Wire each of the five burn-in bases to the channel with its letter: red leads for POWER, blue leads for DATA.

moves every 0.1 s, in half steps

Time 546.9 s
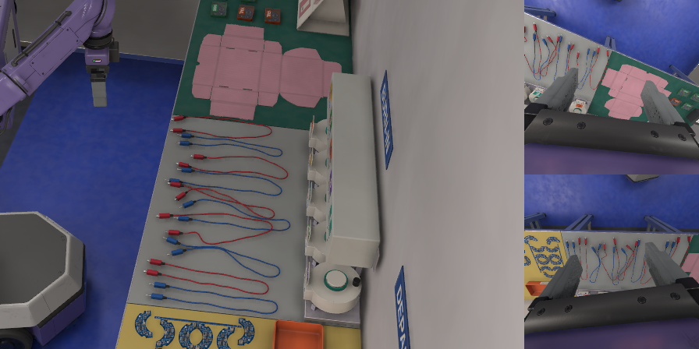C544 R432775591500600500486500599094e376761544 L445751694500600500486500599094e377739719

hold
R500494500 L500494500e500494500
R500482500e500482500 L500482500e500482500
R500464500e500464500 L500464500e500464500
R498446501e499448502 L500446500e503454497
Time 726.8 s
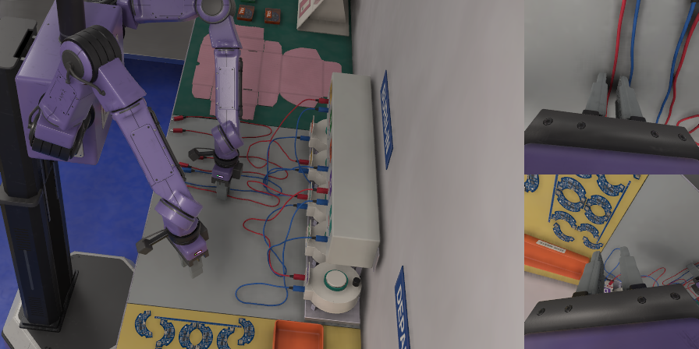C544 R491827508514599510441500581026e439712539 L507882618500600500526500597018e493764672

hold
hold
hold
L502496499
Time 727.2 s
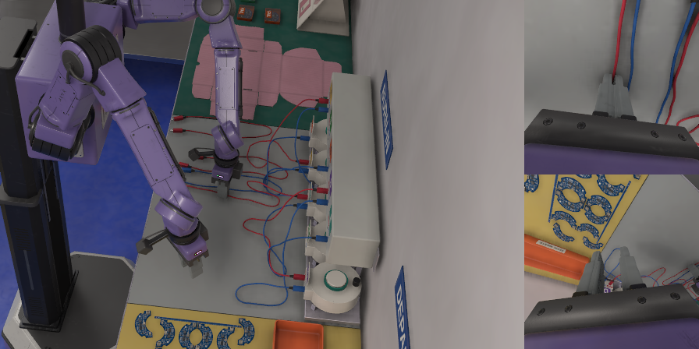C544 R491827508514599510441500581026e439712539 L507882618500600500526500597003e493764672

L502486499
L503462497
L503434497
L505398494
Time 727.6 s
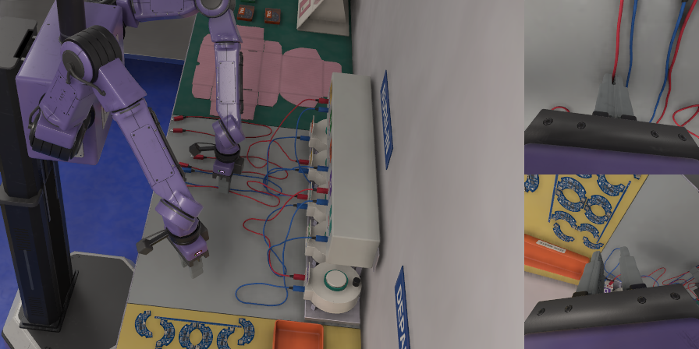C544 R491827508514599510441500581026e439712539 L507875618500600500526500597003e493760673

L507372494e474420533
L508360491e468416533
L507362489501496502500e467424529
L505386482501486502500e472442517
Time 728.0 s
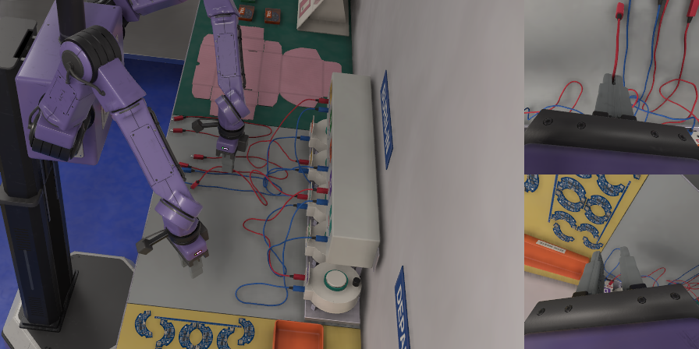C544 R491827508514599510441500581026e439712539 L508853616500600500525500597003e488747679

L502414472501472502500
L497450455500448500500
L495474435500426500500
L493490421500408500500
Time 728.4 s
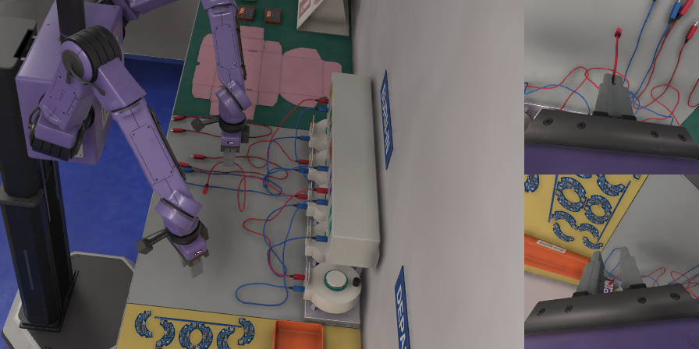C544 R491827508514599510441500581026e439712539 L508844609500600500493500600003e485742676

L490498411500398500500e492506419
L490500409500394500500e489508416
L488500412499396498500e486508417
L492500423498408499500e486508431
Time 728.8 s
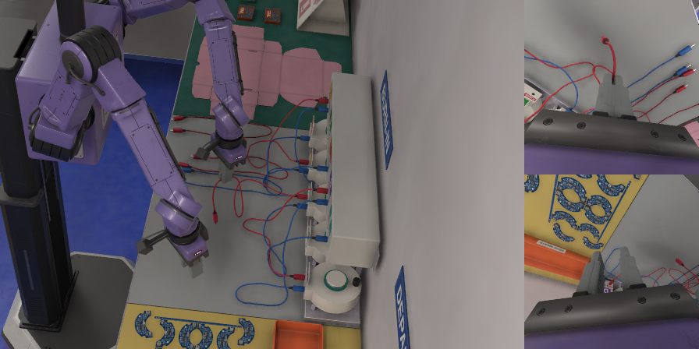C544 R491827508514599510441500581026e438712540 L506844593500600501438499578003e484744662

L492500438498426499500
L496500459498450501500
L497500476500470500500
hold
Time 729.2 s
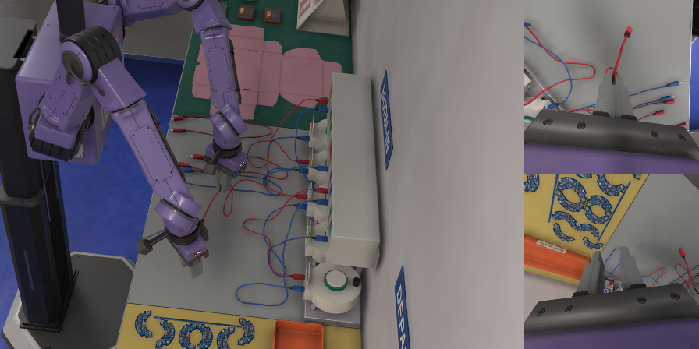C544 R491827508514599510441500581026e439712539 L506844586500600500418500557003e482745654

hold
hold
hold
hold
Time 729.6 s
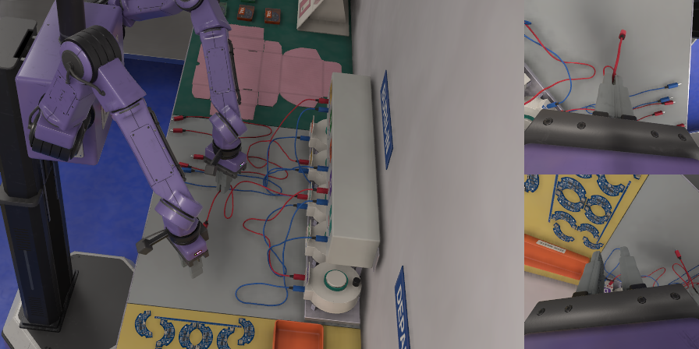C544 R491827508514599510441500581026e439712539 L506844586500600500417500556003e482745654

hold
hold
L501502502
L503508503
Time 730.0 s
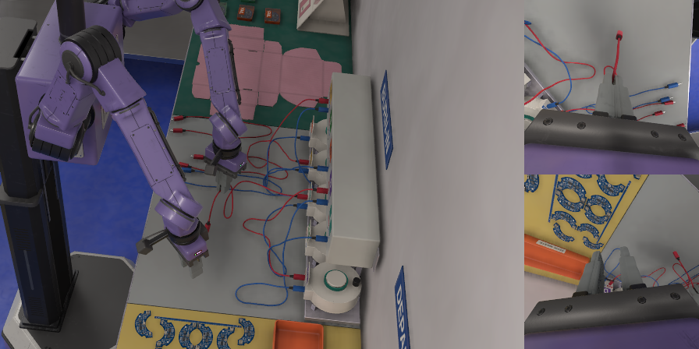C544 R491827508514599510441500581026e439712539 L506844586500600500417500556003e482745654

L508522512
L512540519
L520562532
L526580538
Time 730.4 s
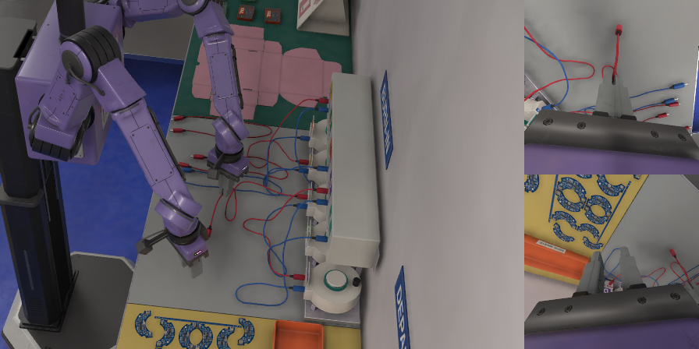C544 R491827508514599510441500581026e438712539 L508851590500600501417500556003e484748654

L530592545
L531596547e524552510
L531596549e521552506
L530592545
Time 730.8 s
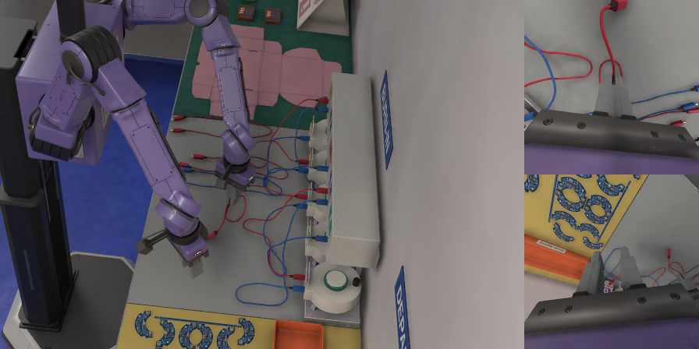C544 R491827508514599510441500581026e438712539 L513867598500600501417499556003e488757656

L527580540
L520566532
L515544521
L508526512
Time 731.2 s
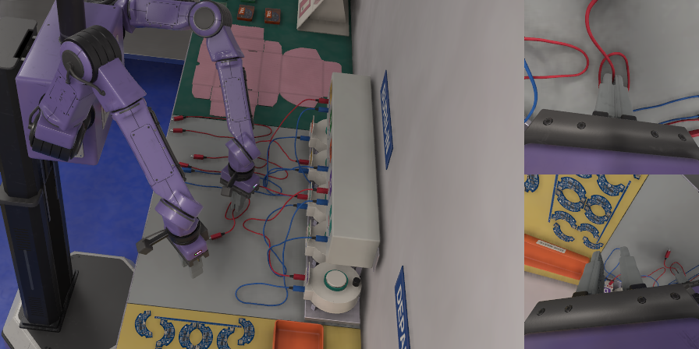C544 R491827508514599510441500581026e438712539 L517878603500600500417500556003e491765657

L504510505
L502502501498500501521
hold
L500500500
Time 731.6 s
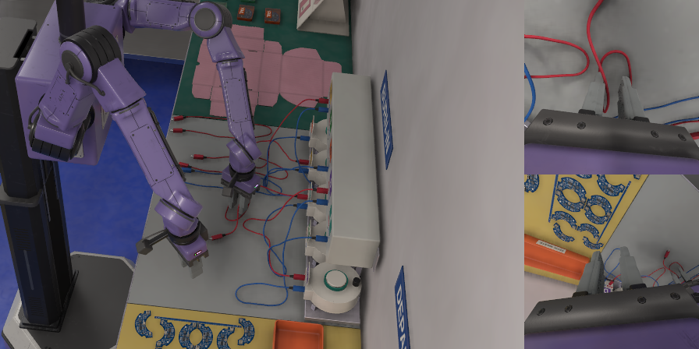C544 R491827508514599510441500581026e438712539 L517879603500600500417500556024e491766658

L498500501500500500500
hold
hold
hold
R501502504500496500500 L500490500
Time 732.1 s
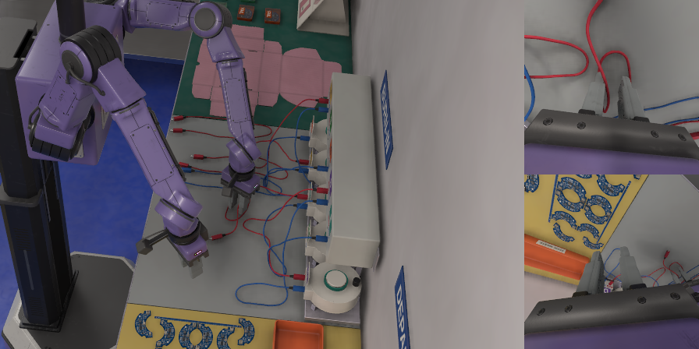C544 R491827508514599510441500581026e438712539 L517879603500600500417500556024e491766658

R503504510501490498500 L501478502
R506512527501472498500 L501452504500502500500
R507522546503454497500 L500432513500506500500
R512534569503430497500 L496422535502516499500e490432536
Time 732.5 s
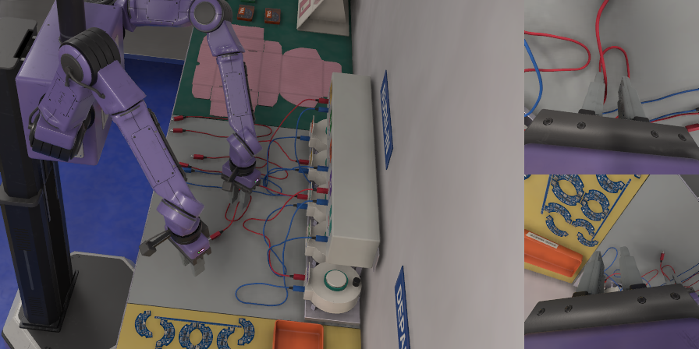C544 R492829511513598513431500573026e438713537 L517873604500600500418500557024e491761660

R516542587507412496500 L492426565503528497500
R517548599507398496500 L488436600503544497500
R517550606510392497500e541534463 L486444627505558496500
R517552606510390497500e555540473 L485446646505566496500
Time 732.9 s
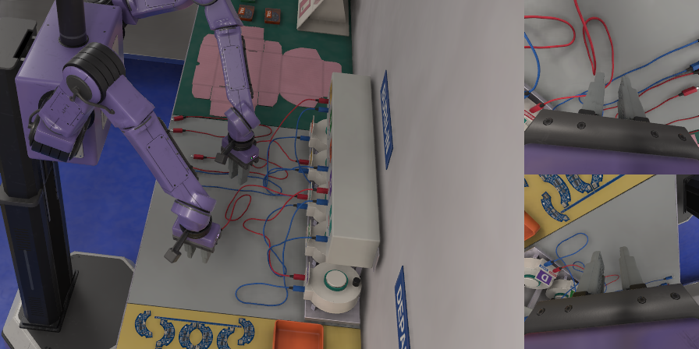C544 R494837527505597522403500526026e442717530 L515861617502600501432501573024e488748672

R517552606510390499500 L484446655505570494500
R516552604511390501500 L483444660505572494500e445434629
R514552602509390502500 L480444658505574494503e433442633
R513552600509390503500 L480444658505574494500e419450635
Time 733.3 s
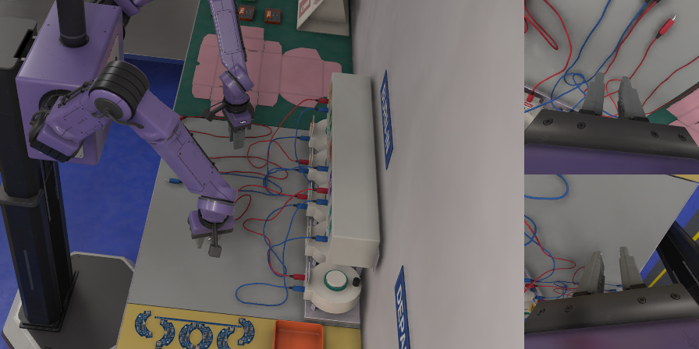C544 R497846544489596526408499462026e454725529 L513851644507600501467501594024e480737694

R515552598507390504500 L480446658505574494500e404464639
R515552598508390506500 L482446658502572493500e389478640
R516552595506394507500 L483448653502570493500e377492633
R513542580504410507500 L484456628501560496500
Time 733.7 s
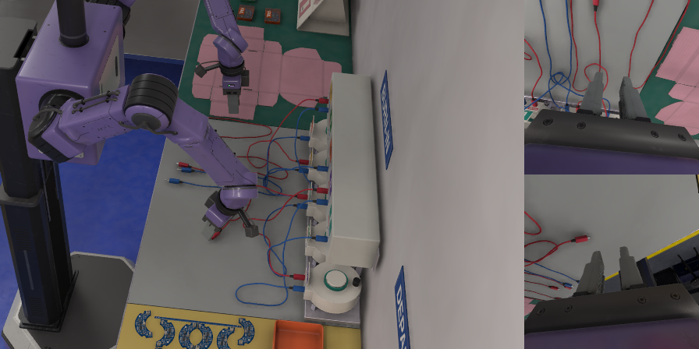C544 R500855561471594516449499414026e468735536 L510842670511599498509501600027e462732718

R510534562504430505500 L485466603501548498500
R507526546503444503500 L489472581501540498500
R508524539503450503500 L490476566501532498500e428548574
R507518529501462502500 L495484545e448564572
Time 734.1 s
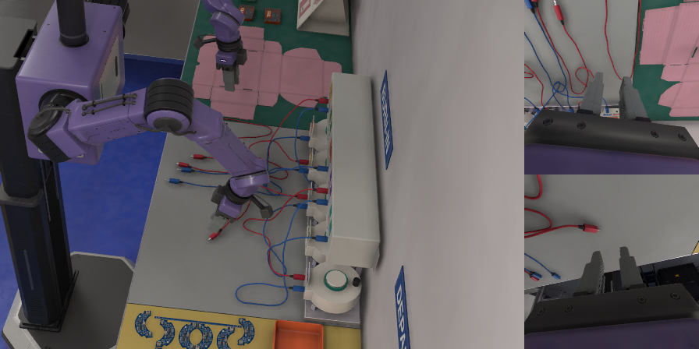C544 R501860570464593505486500401026e475743543 L508836685513599495534501594027e446735732

L497494526502510499500e471556550
R502504508500492500500
hold
hold
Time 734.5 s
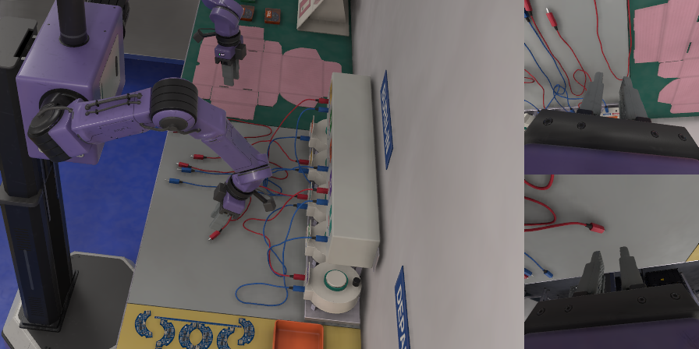C544 R502861573463593501496500400026e477745546 L508836689513599494538500592027e443742738

hold
hold
hold
L501500504e502486491
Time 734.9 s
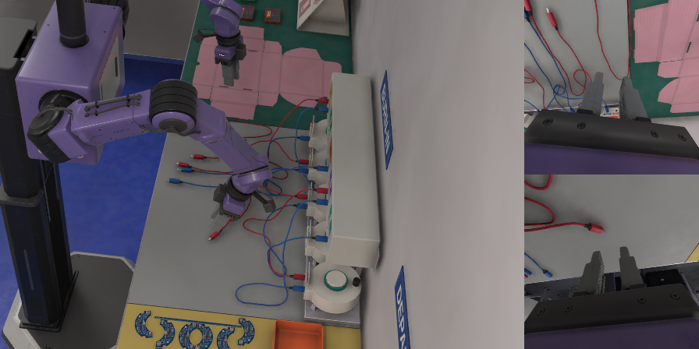C544 R502861573463593502496500400026e477745546 L508836688513599495538500592027e443742738

L501500502
hold
hold
hold
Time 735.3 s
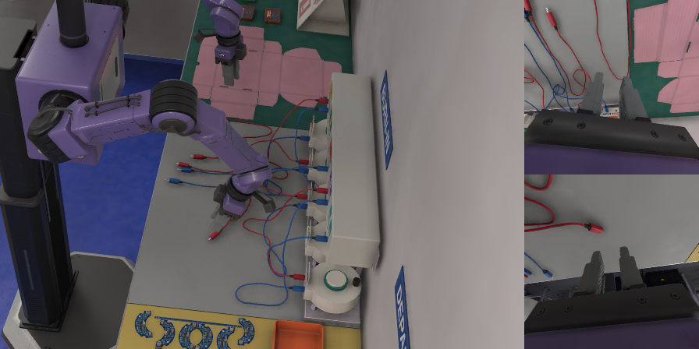C544 R502862572463593502496500400026e477745546 L508836688513599495538500592027e443740737

R499500502500496500500
R499504504500490500500
R498510507499474502500
R500518513499458502500
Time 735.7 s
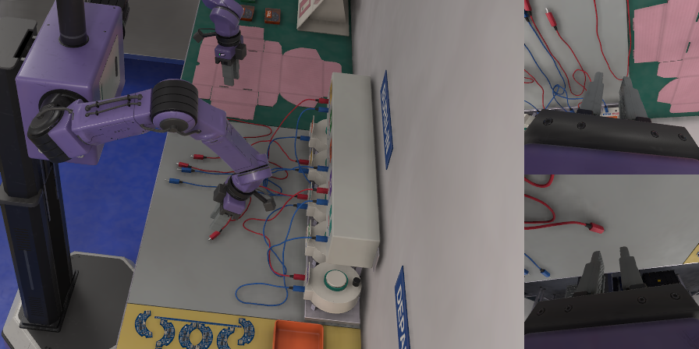C544 R502862573463593500501500400026e477745547 L508836689513599495538500592027e443740737

R497524520499438502500
R499530523499426502500e517528551
R499530523499426504500e514526554
R499526519499434504500e512524548
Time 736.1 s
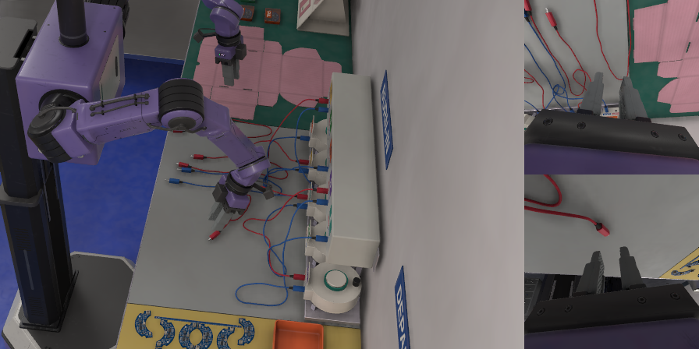C544 R502867576464592484539500408026e480750554 L508836689513599495538500592027e443740737

R500518513499454502500e507516531
R500510506498472501500
R501506502
R500502500500496500500
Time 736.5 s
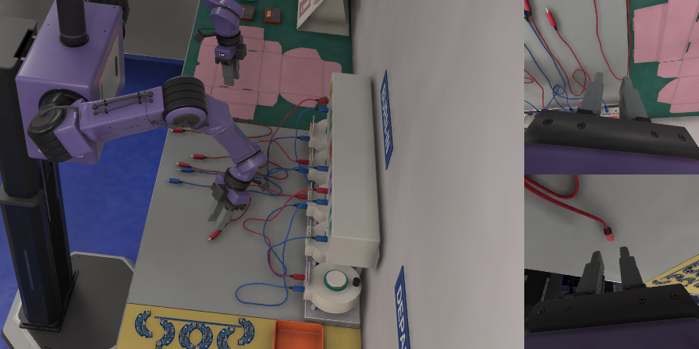C544 R502869578467591476558500418026e481752558 L508836689513599495538500592027e443740737

R500500500
hold
hold
R500504500503500495500
R502510499507500489497
